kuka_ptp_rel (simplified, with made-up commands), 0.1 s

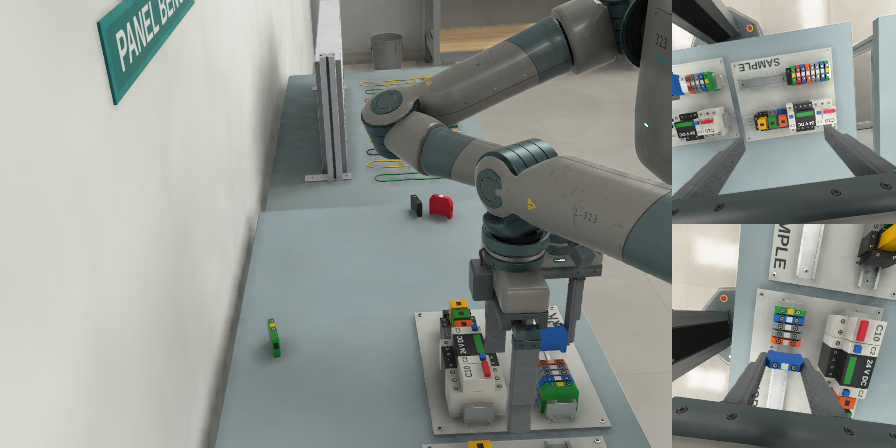R joints 70 9 -105 131 -116 91 45, 306 21 95, 0 -1 -100, 99 -17 0, 55. L joints 96 56 -100 127 89 -84 60, 483 276 247, 0 0 -100, 17 98 0, 128. Torso joints 855. Base. Camera 766 928 834, -13 -87 -47, -98 18 -6

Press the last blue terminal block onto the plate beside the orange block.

R: PTP_REL {A1 -0.74, A2 0.04, A3 -0.63, A4 -0.94, A5 -0.99, A6 -0.49, A7 -0.58}
R: GRIP(44.6)
L: PTP_REL {A1 -0.01, A2 0.08, A3 -0.01, A4 0.00, A5 -0.01, A6 0.03, A7 -0.07}
